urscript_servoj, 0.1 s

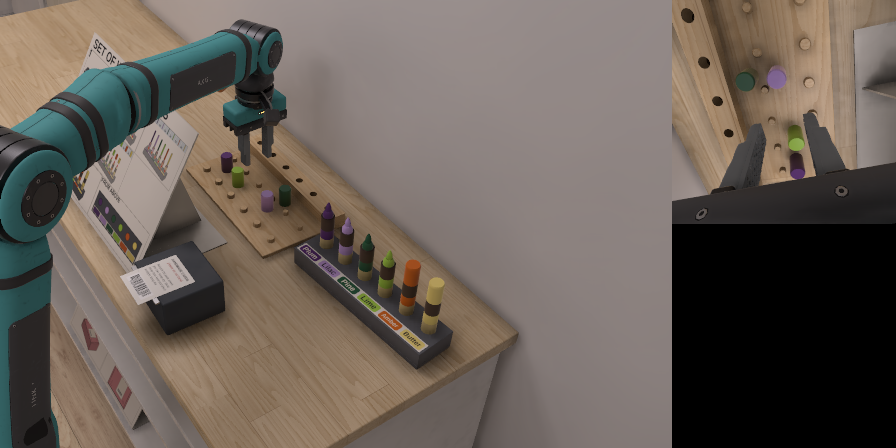R joints -26 10 92 0 78 -65, 684 305 124, 0 -1 -100, -100 -2 0, 38. Base. Camera 61 -710 971, 48 59 -65, 80 -60 5
servoj([-0.4563, 0.1704, 1.6059, -0.0048, 1.3662, -1.1374])
rq_move(167)
set_base([0.000, 0.000, 0.0000])

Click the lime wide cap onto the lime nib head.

servoj([-0.5289, 0.2173, 1.6054, 0.0018, 1.3169, -1.0660])
